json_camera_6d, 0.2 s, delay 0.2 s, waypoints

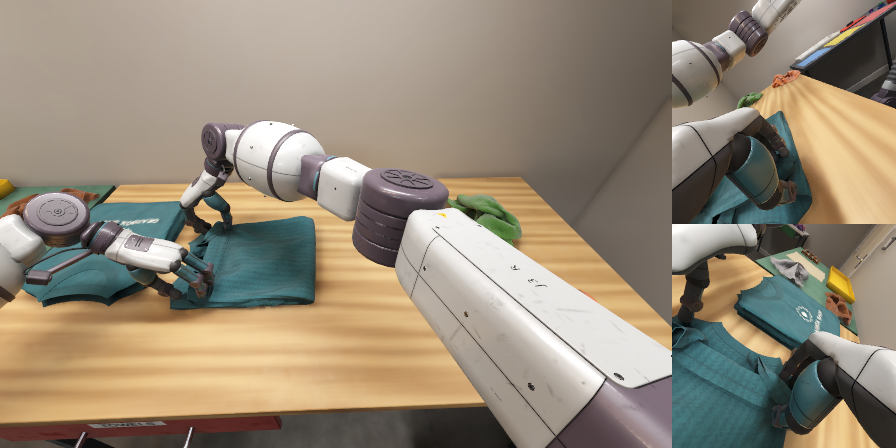R -331 6 765, 13 74 66, -99 12 5, 42, tips 22 27 153, 30 89 154, 6 89 154. L -322 145 605, 23 72 65, -97 20 11, 41, tips 22 -27 153, 30 -89 154, 6 -89 154. Base. Head 0 41. Camera 1371, 0 -75 -66
{"right": {"position": [-0.331, 0.006, 0.765], "rotation": [0.041, 0.661, -0.749, -0.991, 0.124, 0.055], "gripper": 0.042, "thumb": [0.022, 0.027, 0.153], "index": [0.030, 0.089, 0.154], "middle": [0.006, 0.089, 0.154]}, "left": {"position": [-0.322, 0.145, 0.605], "rotation": [0.052, 0.659, -0.750, -0.973, 0.203, 0.111], "gripper": 0.041, "thumb": [0.022, -0.027, 0.153], "index": [0.030, -0.089, 0.154], "middle": [0.006, -0.089, 0.154]}, "base": [0.000, 0.000, 0.000], "head": [-0.001, 0.722]}

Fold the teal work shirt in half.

{"right": {"position": [-0.336, 0.007, 0.766], "rotation": [0.041, 0.663, -0.748, -0.996, 0.089, 0.024], "gripper": 0.035, "thumb": [0.022, 0.034, 0.152], "index": [0.030, 0.087, 0.154], "middle": [0.006, 0.086, 0.154]}, "left": {"position": [-0.327, 0.145, 0.606], "rotation": [0.053, 0.656, -0.753, -0.989, 0.140, 0.053], "gripper": 0.041, "thumb": [0.022, -0.026, 0.154], "index": [0.030, -0.089, 0.154], "middle": [0.006, -0.088, 0.154]}, "base": [-0.001, 0.000, 0.000], "head": [-0.004, 0.721]}
